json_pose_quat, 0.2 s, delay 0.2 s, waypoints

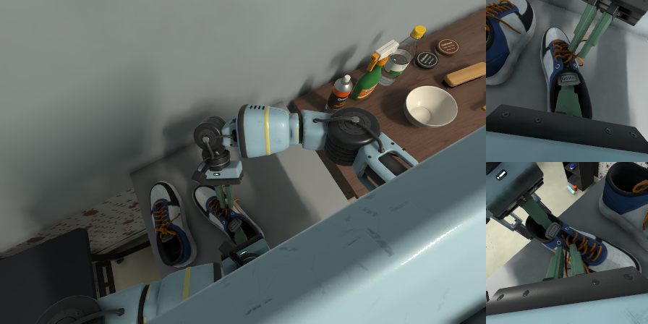R 463 -6 106, -60 35 -72, 62 77 -14, 13. L 382 13 91, 67 -12 -73, -15 -99 2, 0. Base. Camera 307 -37 744, 33 -11 -94, -59 -80 -11
{"right": {"position": [0.463, -0.006, 0.106], "rotation": [0.372, -0.331, -0.865, -0.062], "gripper": 0.013}, "left": {"position": [0.382, 0.013, 0.091], "rotation": [0.039, 0.927, -0.067, 0.367], "gripper": 0.000}, "base": [0.000, 0.000, 0.000]}

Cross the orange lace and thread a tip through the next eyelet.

{"right": {"position": [0.466, -0.007, 0.114], "rotation": [0.373, -0.333, -0.863, -0.063]}}
